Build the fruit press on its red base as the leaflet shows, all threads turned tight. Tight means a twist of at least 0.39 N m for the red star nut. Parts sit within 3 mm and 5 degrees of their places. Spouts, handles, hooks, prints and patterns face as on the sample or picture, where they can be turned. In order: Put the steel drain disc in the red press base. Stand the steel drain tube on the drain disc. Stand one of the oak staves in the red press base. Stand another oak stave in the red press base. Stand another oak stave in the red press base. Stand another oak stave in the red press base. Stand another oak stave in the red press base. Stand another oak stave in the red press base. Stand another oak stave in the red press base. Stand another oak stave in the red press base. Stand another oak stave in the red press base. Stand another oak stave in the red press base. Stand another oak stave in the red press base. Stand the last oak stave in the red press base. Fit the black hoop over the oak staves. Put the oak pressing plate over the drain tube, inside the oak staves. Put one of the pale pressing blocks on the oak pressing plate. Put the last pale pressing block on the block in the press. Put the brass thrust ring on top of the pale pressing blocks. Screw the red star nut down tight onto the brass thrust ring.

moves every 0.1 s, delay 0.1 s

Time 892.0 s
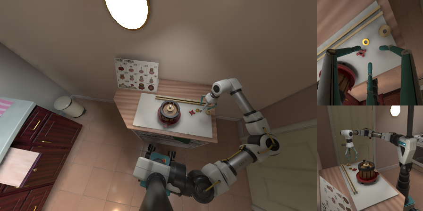C563 R595707350500600500533500405067t500460699i534520699m465520699e630645268

R548535503500498500500e507513487
R539532502
R525527501
R514520501
R505511500
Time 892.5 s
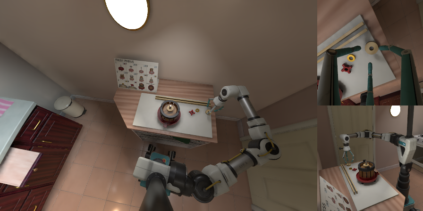C563 R613721352499600499534500406067t500460699i534520699m465520699e631650264

hold
hold
hold
hold
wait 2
R498504500
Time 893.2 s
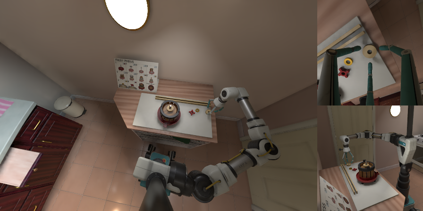C563 R614724352500600499534500406067t500460699i534520699m465520699e632651264

R496511500501500499500
R496516499
R497516499t500502500i498499500m502499500
R498511499t500508500i493496500m507496500
R499506499t500511500i490495500m510494500
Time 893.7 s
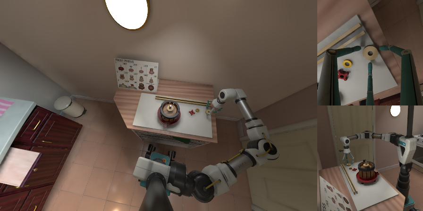C563 R613729352500600500534500406065t500461699i534519699m466520699e632653264

Rt500511500i490495500m510494500
R499500499t500511500i490495500m510494500
Rt500501500i499499500m502499499
Rt500505498i493495498m509495497
Rt500509497i486492496m515491495
